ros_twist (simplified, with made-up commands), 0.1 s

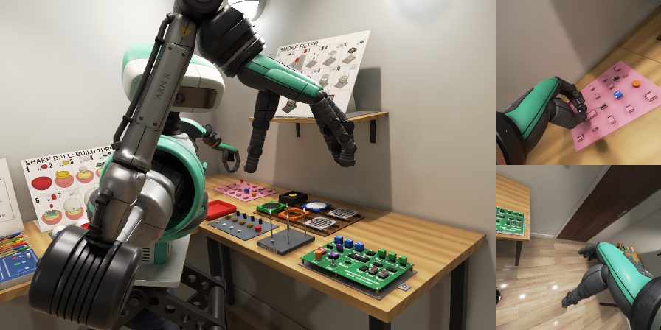R 299 -434 384, 0 -1 -100, 100 0 0, 96, tips 15 -12 123, 21 106 124, 4 106 125, -13 107 122, -28 104 102. L 214 759 109, 4 3 -100, -89 -45 -5, 16, tips 15 -30 125, 24 -60 125, 6 -60 125, -10 -41 61, -21 -40 55. Base. Camera 216 -901 486, 4 98 -21, 99 -6 -9

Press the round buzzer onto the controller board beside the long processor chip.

right_twist: {linear: {x: 0.000, y: 0.000, z: 0.000}, angular: {x: 0.00, y: 0.00, z: 0.00}}
right_gripper: {position: 0.096}
right_thumb: {thumb_x: 0.000, thumb_y: 0.000, thumb_z: 0.000}
right_index: {index_x: 0.000, index_y: 0.000, index_z: 0.000}
right_middle: {middle_x: 0.000, middle_y: 0.000, middle_z: 0.000}
right_ring: {ring_x: 0.000, ring_y: 0.000, ring_z: 0.000}
right_little: {little_x: 0.000, little_y: 0.000, little_z: 0.000}
left_twist: {linear: {x: 0.107, y: -0.241, z: 0.061}, angular: {x: -0.01, y: 0.04, z: -0.16}}
left_gripper: {position: 0.001}
left_thumb: {thumb_x: 0.000, thumb_y: 0.000, thumb_z: 0.000}
left_index: {index_x: 0.000, index_y: 0.000, index_z: 0.000}
left_middle: {middle_x: 0.000, middle_y: 0.000, middle_z: 0.000}
left_ring: {ring_x: 0.000, ring_y: 0.000, ring_z: 0.000}
left_little: {little_x: 0.000, little_y: 0.000, little_z: 0.000}
cmd_vel: {linear: {x: 0.000, y: 0.000}, angular: {z: 0.00}}
